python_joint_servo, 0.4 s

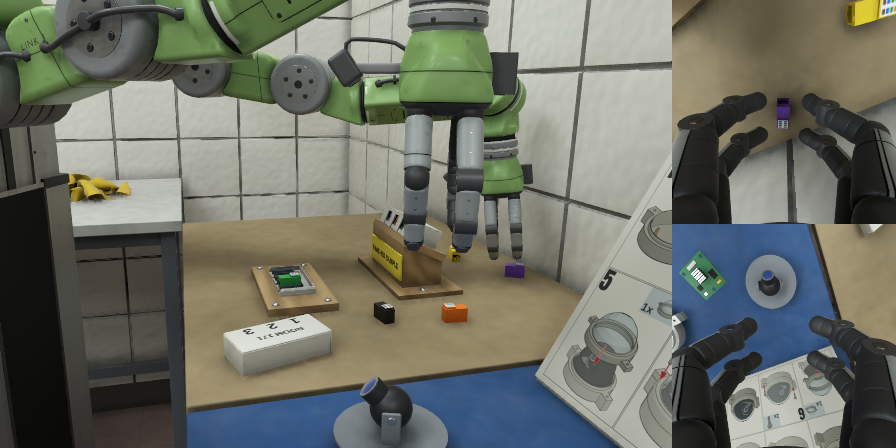R joints 12 6 88 20 117 152 15, 549 -299 196, 0 0 -100, 0 100 0, 45, tips 18 -31 147, 18 30 147, -18 30 147, -18 -30 147. L joints -2 33 36 26 34 -105 -63, 687 171 50, 14 -2 -99, 15 99 0, 30, tips 18 23 147, 18 -23 146, -18 -23 147, -18 23 146. Torso joints 741. Base. Camera 526 -749 303, -13 96 -24, 99 14 1
right.servo_j([0.213, 0.105, 1.534, 0.355, 2.040, 2.645, 0.255])
right.gripper.move(0.045)
right.move_thumb(0.018, -0.031, 0.147)
right.move_index(0.018, 0.030, 0.147)
right.move_middle(-0.018, 0.030, 0.147)
right.move_ring(-0.018, -0.030, 0.147)
left.servo_j([-0.039, 0.582, 0.622, 0.455, 0.592, -1.837, -1.099])
left.gripper.move(0.030)
left.move_thumb(0.018, 0.023, 0.147)
left.move_index(0.018, -0.023, 0.146)
left.move_middle(-0.018, -0.023, 0.147)
left.move_ring(-0.018, 0.023, 0.146)
torso.move(0.741)
base.move(0.000, 0.000, 0.000)

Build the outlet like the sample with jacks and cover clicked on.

right.servo_j([0.213, 0.102, 1.524, 0.368, 2.040, 2.644, 0.256])
right.move_index(0.018, 0.031, 0.146)
right.move_middle(-0.018, 0.031, 0.146)
right.move_ring(-0.018, -0.030, 0.146)
left.servo_j([-0.039, 0.587, 0.610, 0.440, 0.579, -1.810, -1.111])
left.gripper.move(0.029)
left.move_thumb(0.018, 0.022, 0.147)
left.move_middle(-0.018, -0.022, 0.147)
torso.move(0.743)
